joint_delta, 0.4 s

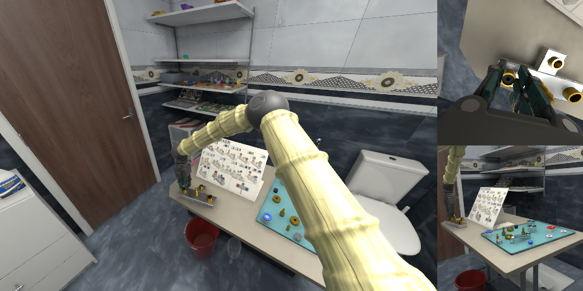R joints 115 -6 43 81 -48 -52 82, 760 196 68, 0 1 -100, -36 -93 -1, 26. Torso joints 630. Base. Camera 140 0 703, 86 0 -51, 0 -100 0

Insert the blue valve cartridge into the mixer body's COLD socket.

R512503503505506495499514 B500500500
